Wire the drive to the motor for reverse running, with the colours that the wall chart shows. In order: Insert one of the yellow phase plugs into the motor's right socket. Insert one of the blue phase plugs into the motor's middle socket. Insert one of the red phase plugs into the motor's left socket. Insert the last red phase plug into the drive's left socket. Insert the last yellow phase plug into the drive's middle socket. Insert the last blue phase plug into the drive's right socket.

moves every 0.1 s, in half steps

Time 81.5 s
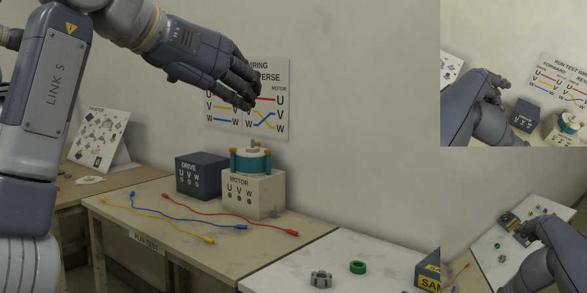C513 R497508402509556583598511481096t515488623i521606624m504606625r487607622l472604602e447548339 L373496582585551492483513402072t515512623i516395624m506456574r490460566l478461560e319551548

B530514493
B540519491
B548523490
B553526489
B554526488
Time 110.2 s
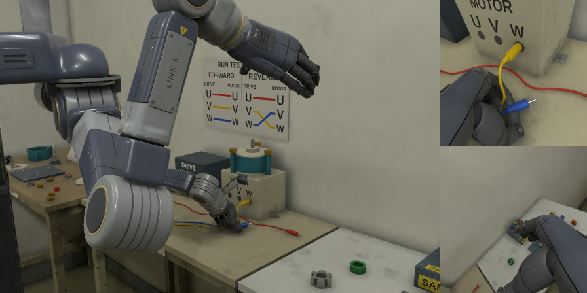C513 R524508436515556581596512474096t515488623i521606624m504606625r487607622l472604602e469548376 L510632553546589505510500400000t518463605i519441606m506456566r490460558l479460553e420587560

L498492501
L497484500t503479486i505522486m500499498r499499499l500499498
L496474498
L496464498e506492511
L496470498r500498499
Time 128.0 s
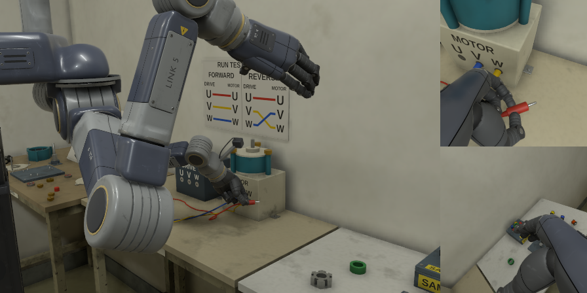C513 R524508436515556582596512474096t515488623i521606624m504606625r487607622l472604602e469548376 L514611550554581476492476403001t518465606i518443608m506455562r490457556l478458551e416586566

L425488543481448502500
L427494549481448502500e466518486
L432502556482448504500e471514489
L438510561482448504500e475512487
L451520564482448504500e481508489
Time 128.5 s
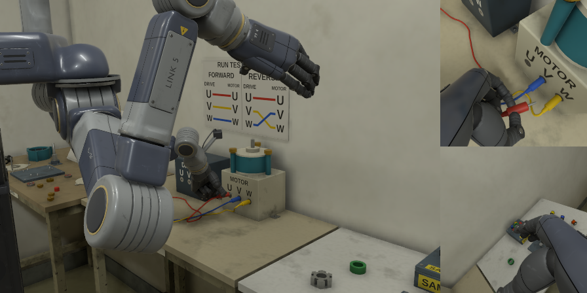C513 R524508436515556582596512474096t515488623i521606624m504606625r487607622l472604602e469548376 L496611565561579491539460417001t518465606i518443608m506455562r490457556l478458551e406591561

L465526565484452502500t503480487i505520485e491504495
L481530558486458501500t502482489i504518487e501500502
L494528545488466501500t501486492i503515490m500500499r500499499l500499499
L503520530493478501500t501490495i502511494
L504514518496488501500t501491495r500500499
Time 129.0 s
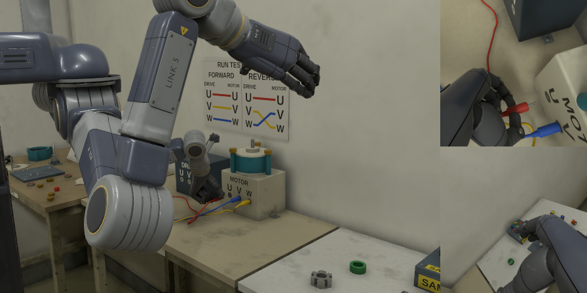C513 R524508436515556581596512474096t515488623i521606624m504606625r487607622l472604602e469548376 L494619578561579502563453438001t518465606i518443608m506455562r490456555l478457550e407591561

L501506507498494501500l501501500
L498500501
hold
hold
L504498505500502500500
L507498509
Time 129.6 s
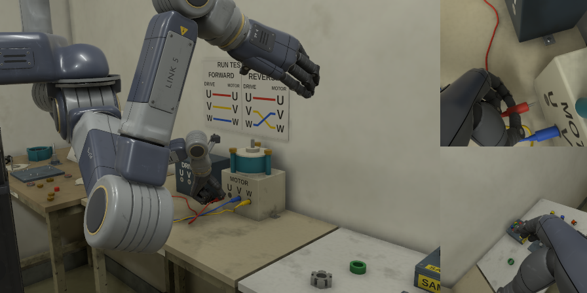C513 R524508436515556581596512474096t515488623i521606624m504606625r487607622l472604602e469548376 L494619579561580502564453439001t518465606i518443608m506455562r490457555l478458550e408590562

L509498511500502500500
L509498511
L509498511
L506498511
L506498511
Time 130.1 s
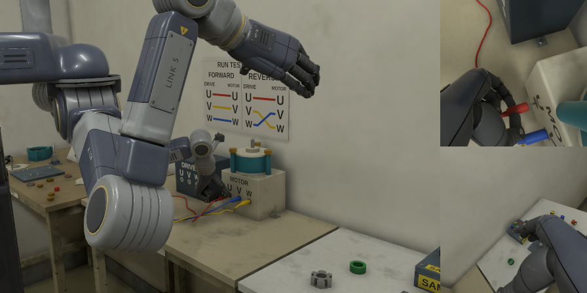C513 R524508436515556581596512474096t515488623i521606624m504606625r487607622l472604602e469548376 L497619582560580502563453438001t518465606i518443608m506455561r490457555l478458550e410589563

L509498511
L511498511t502489495i503511493m500500501r500500501l500500501
L513498513t502486493i503514491
L514496515t503484491i502517488
L515492513t504483491i498520485
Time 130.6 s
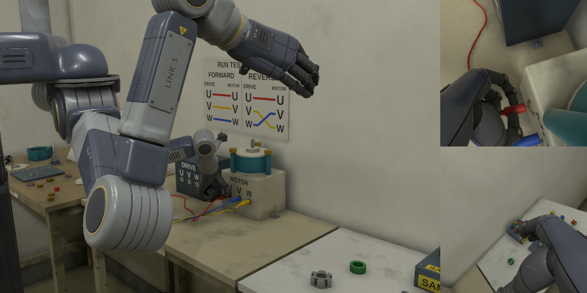C513 R524508436515556581596512474096t515488623i521606624m504606625r487607622l472604602e469548376 L499619584560580501564453439001t516464605i521442608m506455562r490457556l478458551e413588565

L511494511t506481489i503521484
L510496513t506479487i505522483
L510496513
L509496511
L502496506
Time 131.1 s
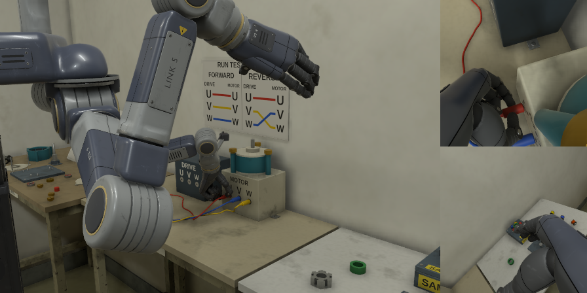C513 R524508435515556582596512474096t515488623i521606624m504606625r487607622l472604602e469548376 L501619585560580501564453438001t515464605i518442608m506455562r490457556l478458551e414587565

L498498501
L497498500
hold
hold
L506496508
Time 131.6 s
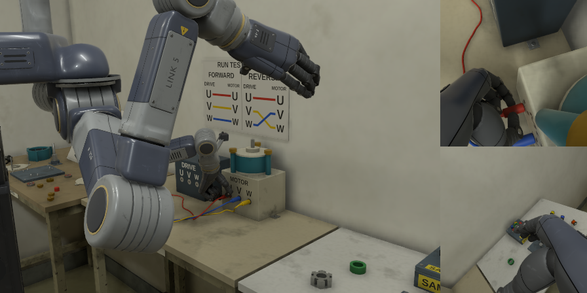C513 R524508436515556581596512474096t515488623i521606624m504606625r487607622l472604602e469548376 L501619585560580502563453438001t516464605i518442608m506455562r490457556l478458551e413587565

L513496513
L515494516
L515494516
L515494516t505479487
L515494516
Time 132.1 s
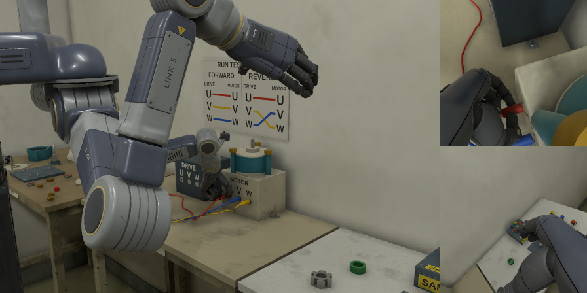C513 R523508435515556582596512474096t515488623i521606624m504606625r487607622l472604602e469548376 L501619585560580501564453439000t514464605i518442608m506455562r490457556l478458551e414587565

L509496511
L502496506e498496507
L502496503
hold
hold
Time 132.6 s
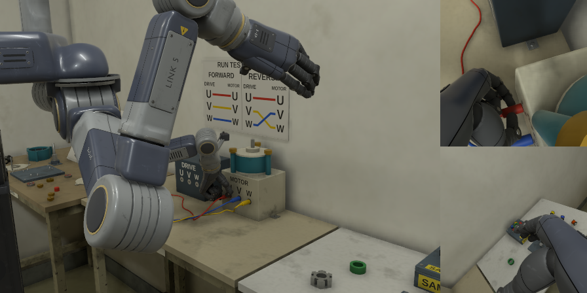C513 R524508436515556581596512474096t515488623i521606624m504606625r487607622l472604602e469548376 L501619585560580502564453439000t514464605i518442608m506455562r490457556l478458551e414586566

hold
L500498503
L497498500
hold
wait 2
Rm500499500
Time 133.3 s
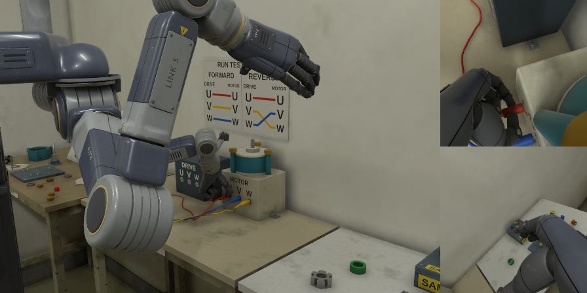C513 R524508436515556581596512474096t515488623i521606624m504606625r487607622l472604602e469548376 L501619585560580502563453438000t515464605i518442608m506455562r490457556l478458551e413587566

Ri498500500m500485500r500492501l500499501
Ri496500500m500453485r500462496l502480507
Ri495500500m501444465r502437471l505448499
Rm502456453r502445450l507437472
Ri498500500m502481463r502471450l505456452
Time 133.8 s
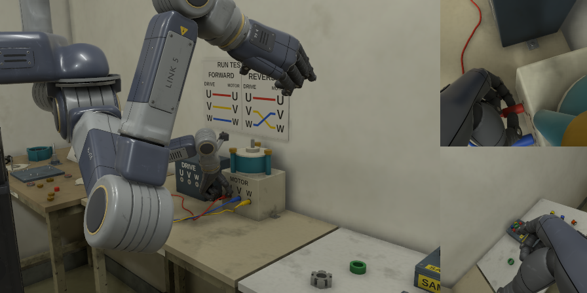C513 R524508436515556581596512474074t515488623i516605624m505549594r489546596l476554602e469548376 L501619585561580502563453438000t515464605i518442608m506455562r490457556l478458551e413587566

Rr501494471l502485459
Rl500500480
Rr501501497
R495500509499498498500t500508501i499492501m500500499l501500498 L498498501498500501500t502489494i502513493
R490500526498492497500t500512501i499489501 Lt500501500i500501500
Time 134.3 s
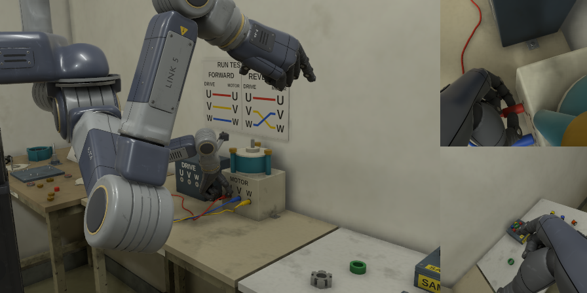C513 R524508436515556581596511474072t515488623i516605624m506544575r490540567l478539561e469548376 L501619585560580502563453438000t515464605i519442608m506455562r490457556l478458551e413587566

R482502552495484496500t500513501i500488501 Lt500502500i499499500
R476506582491474495500t500511498i500487492 L502496506t499503500i495498499
R470514602488468491500t500511492i500487487e542492521 L495490504t500504501i498497499
R468524609488464491500t501514483i501487483e542496525 L482478504t500507501i498492499m500501503r500501502l500501501
R466536605488464491500i501490489 L459464509500504500500t501506501m500501506r500500504l500500503
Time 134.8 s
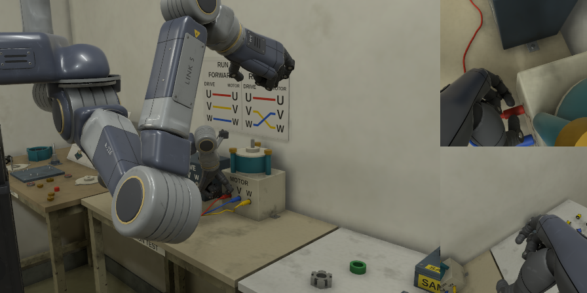C513 R517512459498563578600504499037t516511617i515580613m506544574r491541566l479539560e479546381 L500616586560580501563453439008t515469606i518437608m506455563r490457556l478458551e413587566

R468548601488464491500t501510489i502490495 L431454516504510499500i500495499r500501504l500501504
R470560595488464491500t500510496i501490499 L410450525506514498500t502501500i500499500m500500506r500503504l501503504
R471572586487464490500t501510499i501495500 L403448535508518497500m500500506r500503504l501502505
R476584577487464490500t500503500i500496500e510548538 L404446539510520497500r500500503e430518479
R480594566488464491500i500498500e495554536 L404446539510520497500m500501503r500499504
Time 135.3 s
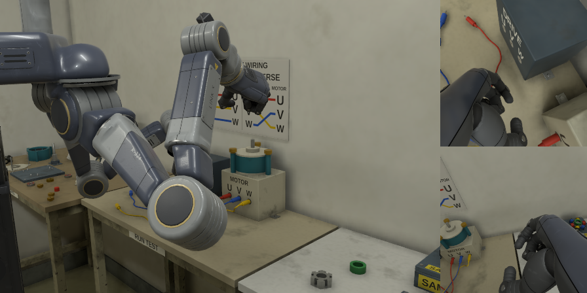C513 R509531484478573565594498534017t517525607i517569608m506544574r491541566l479539560e487556392 L477602593562578497553456427014t517473606i517433608m506456573r490460563l478461558e395593562

R483600554488464491500t500499500e485562532 L404446539509522498500r500500502l501500502
R486606544488464491500t500503500e476562531 L404446539509522498500m500500501r500500502
R491610535487466490500t500500499e470558526 L402450541510520497500r500501501
R491612527487466490500t500504498i501495498m500500499r500500499l500500499e464552523 L402454541510520497500
R493612521488464491500t500502500i500499500m500499500r499500500l500501500e466542519 L411464536509518498500
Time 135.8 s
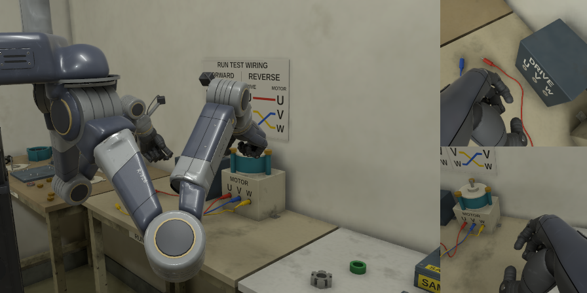C513 R505562495465582546577497564015t517525606i517567608m506544574r491541566l479539560e479572400 L450588604563577492536462415013t517473606i517433608m506456574r490460566l479461560e383595554

R495610514488464491500t500504499i500496498m500500499r500500499l500500499 L425476531507514499500
R498600507488470491500t500501501i499502501m500500501r500499500l500500501 L444484523506510501500
R498582504489476493500 L463492514503506500500
R498560501492480493500 L479498506
R499538498496488495500i500501500 L491498502
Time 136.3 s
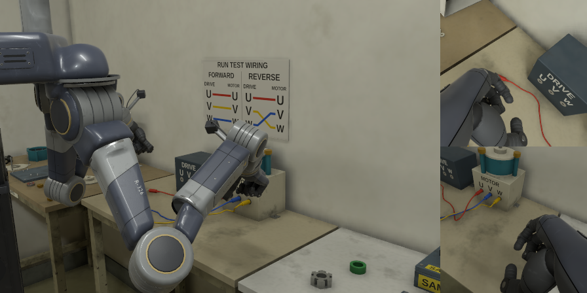C513 R504587497460588527556500583012t517528607i517566608m506543574r490540566l479539560e473579404 L437584610563577490528465411013t517473606i517433608m506456574r490460566l479461560e380596552

R499520498498494497500 L497498500
Rr500501500l500500499
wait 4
L499500498
hold
hold
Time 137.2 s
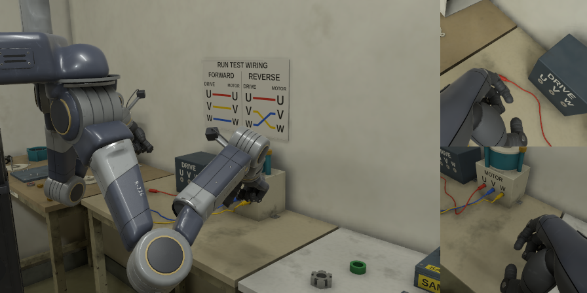C513 R504590497461589525554500584013t517527607i517567608m506543575r490541566l478539559e473580404 L436584610563577490528465411013t517473606i517433608m506456574r490460566l479461560e380596552

B500501501
R497498500 B500508506
R497498500 B500520516
B500534527
L493504510 B500546536
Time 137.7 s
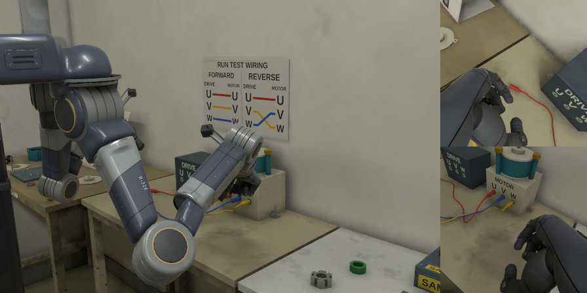C513 R498590512459588523549500587013t517527607i517567608m506543574r490541566l478539559e472580415 L424584621563577494534466412013t517473606i517433608m506456574r490460566l479461560e373596558

B500554542
B499558545
L498498497502502499500 B499558545
B499553542
B499546537
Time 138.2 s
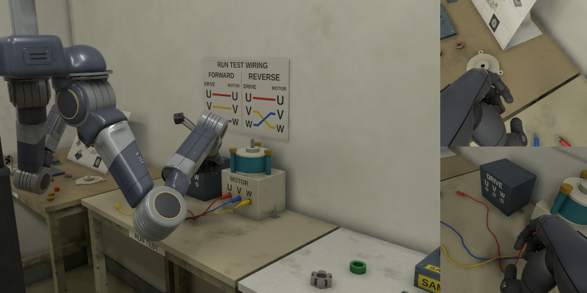C513 R474590557456589515533500594013t517527607i517567608m506543575r490541566l478539559e466580455 L382584651564577504547465419013t517473606i517433608m506456574r490460566l479461560e344596580

B500535529
B500522518
B500509507
hold
hold
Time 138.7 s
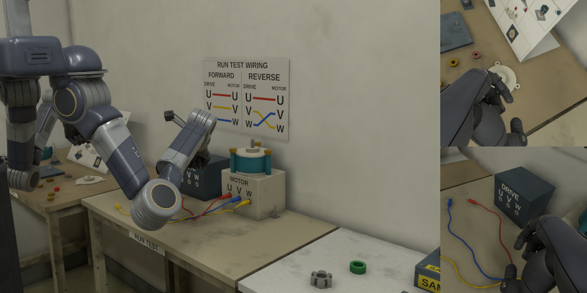C513 R467590567456589513529500596013t517527607i517567608m506543575r490541566l478539559e462580469 L371584657563577507551466421013t517473606i517433608m506456574r490460566l479461560e333596586

hold
hold
hold
hold
hold
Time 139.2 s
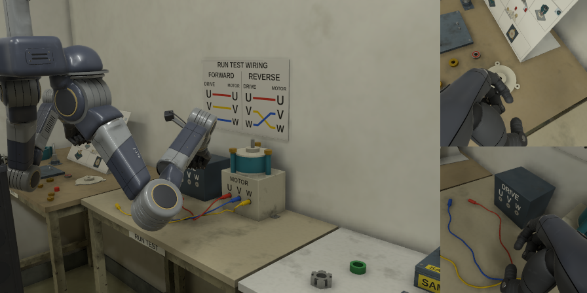C513 R467590567456589513529500596013t517527607i517567608m506543575r490541566l478539559e462580469 L371584657563577507551465421013t517473606i517433608m506456574r490460566l479461560e333596586

hold
R486506508
R470514521
R448526541500502500500
R429536559
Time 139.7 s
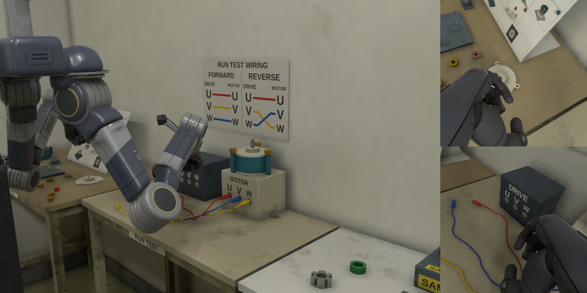C513 R459594574455588514530500596013t517527607i517567608m506543575r490541566l478539559e460582472 L371584657563577507551465421013t517473606i517433608m506456574r490460566l479461560e333596586

R423540570500504500500
R424540579500506500500e494518554
R427538586502508499500e502512564
R433536590501510497500e504508574
R442532595502510499500e506502584
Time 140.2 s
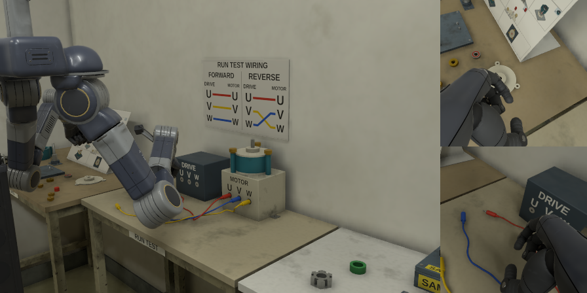C513 R439605598457589516535501594013t517527607i517567608m506543575r490541566l478539559e460587489 L371584657563577507551465421013t517473606i517433608m506456574r490460566l479461560e333596586

R451530602502512499500e507494590
R461530607502514499500e507486597
R468530608502514499500e501480599
R478532606502516499500e494476597
R487536600502516499500
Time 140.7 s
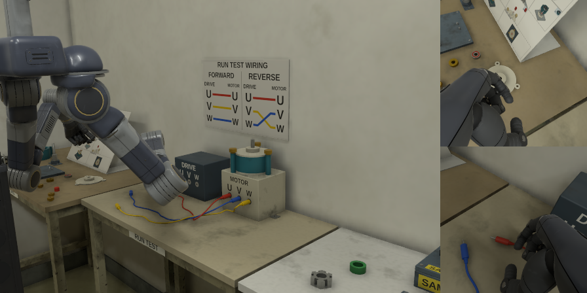C513 R430614624459589520545501589013t517527607i517567608m506543575r490541566l478539559e461582515 L371584657563577507551465421013t517473606i517433608m506456574r490460566l479461560e333596586

R496540580502514499500
R501542556503514501500
R504534531503510501500
R505524511502506499500
hold
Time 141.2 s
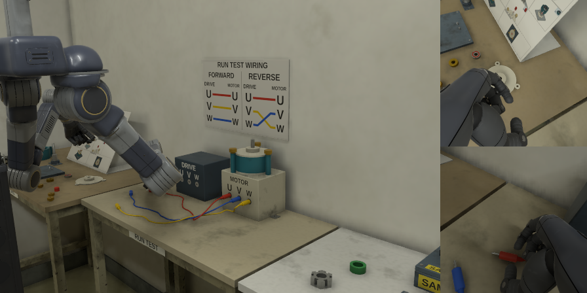C513 R429624638461589524553500585013t517527607i517567608m506543575r490541566l478539559e456580527 L371584657563577507551465421013t517473606i517433608m506456574r490460566l479461560e333596586

R501502497
hold
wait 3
R502498499
R504498498
hold
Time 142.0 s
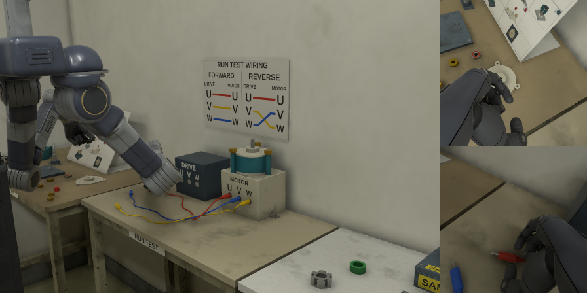C513 R430624639461589525553500585013t517527607i517567608m506543575r490541566l478539559e456580527 L371584657563577507551465421013t517473606i517433608m506456574r490460566l479461560e333596586

hold
hold
R502510506
R505524513500502500500
R505530513
R501530508
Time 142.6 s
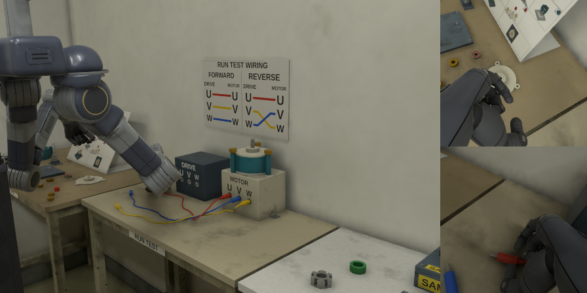C513 R430628641461589525554500584013t517527607i517567608m506543575r490541566l478539559e455580529 L371584657563577507551465421013t517473606i517433608m506456574r490460566l479461560e333596586

R502522504
R501514497
R501506497
hold
Rt500499500
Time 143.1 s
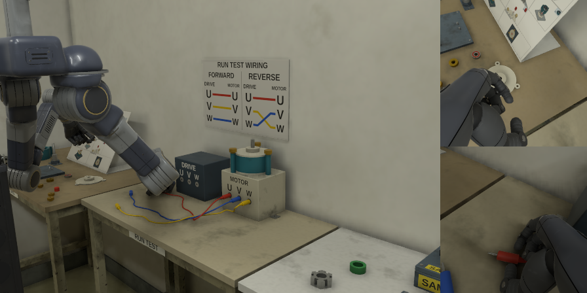C513 R431632642461589525554500584013t517528606i517567608m506543575r490541566l478539559e454580530 L371584657563577507551465421013t517473606i517433608m506456574r490460566l479461560e333596586

hold
hold
hold
Rt500504501i500496501
R498504496
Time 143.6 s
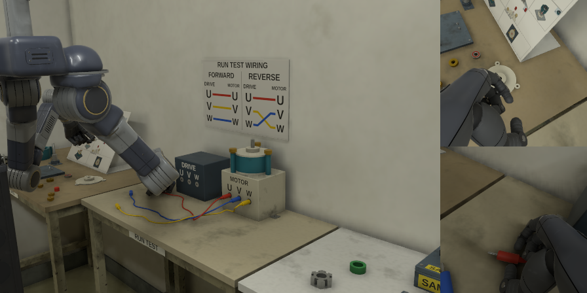C513 R431632642461589525554500584013t518527606i518566607m506543574r490541566l478539559e454580530 L371584657563577507551465421013t517473606i517433608m506456574r490460566l479461560e333596586

Rt500504500i501495500
Rt500503500i501495500
Ri500495500
Rt499500500i500495500
R500504496t499497500i500495500
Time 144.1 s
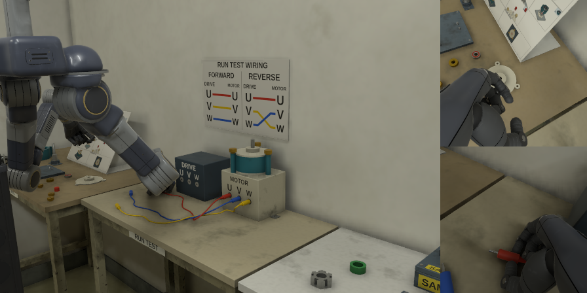C513 R431632642461589525554500584005t518532606i518559608m506543574r490541566l478539559e453580530 L371584657563577507551465421013t517473606i517433608m506456574r490460566l479461560e333596586

Ri500495500
R500502496t500504498i501496498m500500499
R500500494t501516494i502489493m500500497r500500498l501501498
R498492494t502524488i504482486r500500497
R498482496t502520490i504484489m500500497l501500497
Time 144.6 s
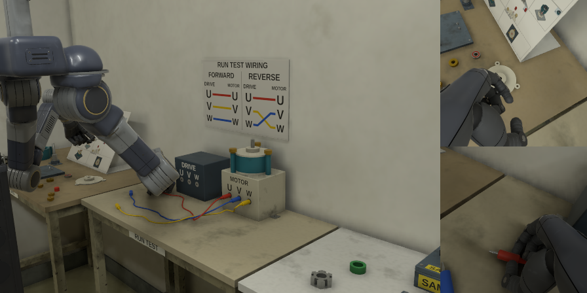C513 R431632642461589525554500584001t518533606i519556607m506543572r490541564l479540558e454580529 L371584657563577507551465421013t517473606i517433608m506456574r490460566l479461560e333596586

R498468496t502515492i503487492m500500497r500500497l501500498e513492499
R498462494t501511495i502490495m500500497r500500497l500500498
R498474494m500500497l500500498
Rm500500497r499500497l500500498
hold
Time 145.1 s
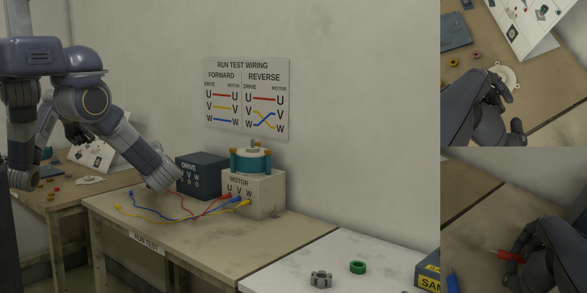C513 R430626641461589525554500584001t518534606i519556608m506544568r490540560l479540555e456579529 L371584657563577507551465421013t517473606i517433608m506456574r490460566l479461560e333596586

Rt501511494m500500497r500501497l500501498
hold
R501496497501508502500m500500497r500501498l500501498
R502492495500518504500
R504488488497530510500m500501498r499501498
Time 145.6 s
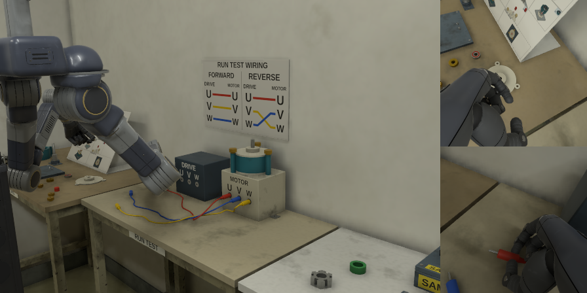C513 R431624641461588528562502578001t518534606i519556608m506544564r490541557l478541552e455580529 L371584657563577507551465421013t517473606i517433608m506456574r490460566l479461560e333596586

R508486484495542515500
R511486480495550515500i502489493r500501499l500501499
R511486480495554515500e482508503
R511488480495554515500t501513493i502487492r500501500
R511490478495554515500t501516491i503485490
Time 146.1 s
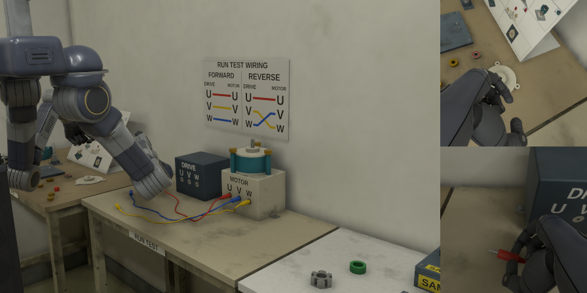C513 R434621636466584542590516540001t518534606i520556608m506545563r490543556l478542551e449583528 L371584657563577507551465421013t517473606i517433608m506456574r490460566l479461560e333596586

R511490478496554517500t502518489i504483488
R512490478496552517500t502520487i503481486
R512492478493552516500m500501500r500501499
R512494478493554516500t502515491i503485490m500501499l500500499
R513494479495554515500t501511494i502489493r500501498e490490523
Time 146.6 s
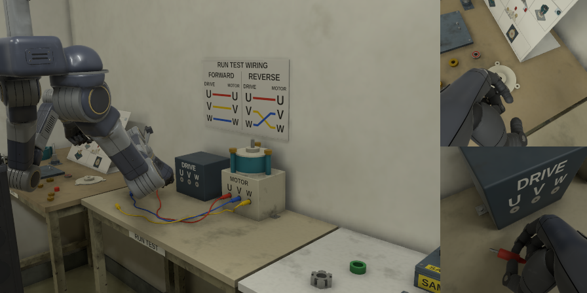C513 R438619631478582553594532490001t518534606i519556608m506545562r490544555l478542550e443584532 L371584657563577507551465421013t517473606i517433608m506456574r490460566l479461560e333596586

R513496479495552515500t501510495r500500499e493488525
R514496481496552517500
R514496481494554517500
R514498481493552516500
R515498485495548515500t503511493m500500501r500500501l501500501
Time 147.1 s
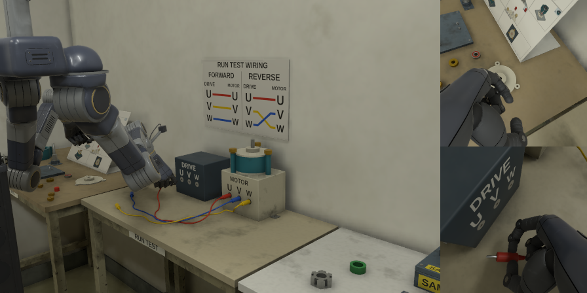C513 R443619627494582556571543445002t517534607i525555608m506546562r490543555l478542550e440580538 L371584657563577507551465421013t517473606i517433608m506456574r490460566l479461560e333596586

R515500489496542512500
R514500492497534510500
R509500494499524507500
R506500498500514504500t504512493i496489493
hold
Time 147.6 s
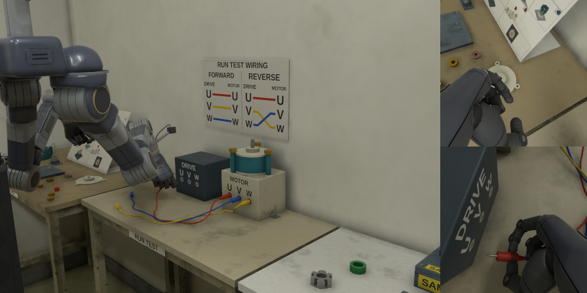C513 R446619626501583555552547429002t517534607i523556608m506546563r490543556l478542551e438578542 L371584657563577507551465421013t517473606i517433608m506456574r490460566l479461560e333596586

hold
R501498497500500500500
hold
R498498496
R496498495497500503500
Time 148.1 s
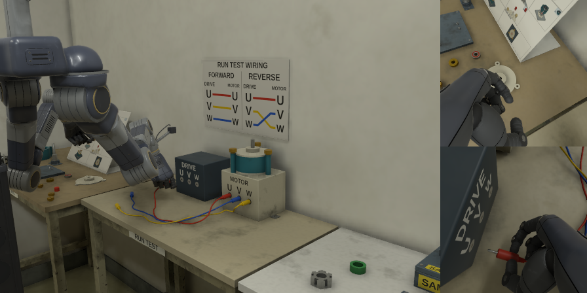C513 R446619626501584555552547428002t519534607i522556608m506546563r490543556l478542551e438578542 L371584657563577507551465421013t517473606i517433608m506456574r490460566l479461560e333596586

R493498492494502507500
R491496489492504512500
R488496487490502513500
R489496489491502510500
R493498492494502507500t503511494i499489493
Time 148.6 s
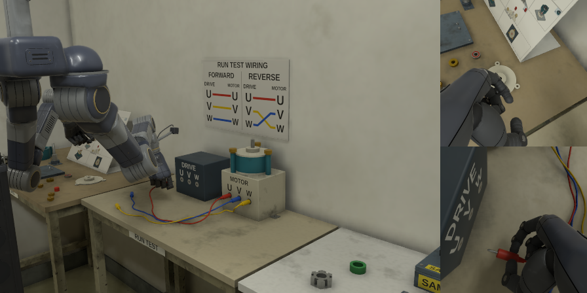C513 R443619623494587548545545423002t519534606i522556608m506546563r490543556l478542551e438576544 L371584657563577507551465421013t517473606i517433608m506456574r490460566l479461560e333596586

R498498494
hold
Ri497488492
hold
hold
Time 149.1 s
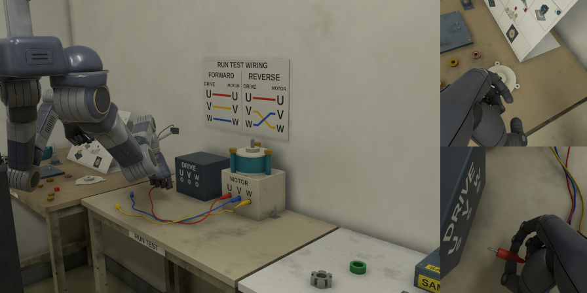C513 R443619623494588548545545423002t520534606i521556608m506546563r490543556l478542551e438576544 L371584657563577507551465421013t517473606i517433608m506456574r490460566l479461560e333596586

hold
Rt502511494i500489493
hold
hold
hold
